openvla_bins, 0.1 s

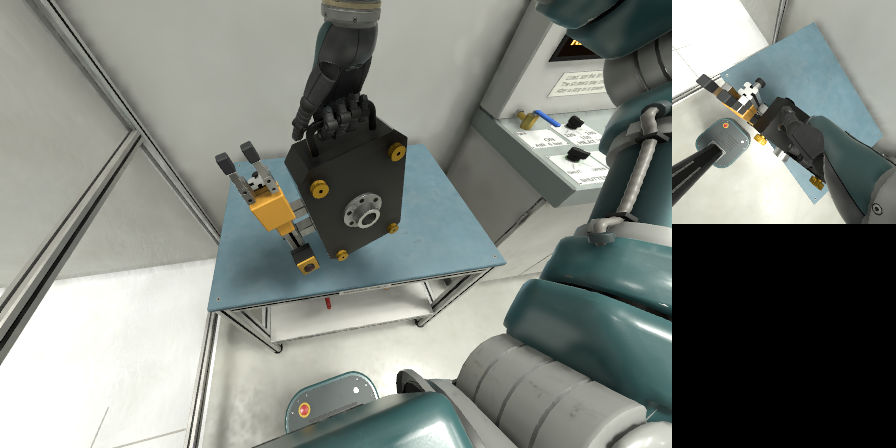R 10 -98 309, 24 92 30, -41 -18 89, 0, tips 55 100 78, 23 51 64, 5 47 59, -12 45 56, -29 42 58. Base. Head -17 52. Camera 1420, 0 -61 -79

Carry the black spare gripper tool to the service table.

131 126 130 129 125 124 0 128 128 128 128 128 128 128 128 128 128 128 128 128 128 128 128 128 128 128 128
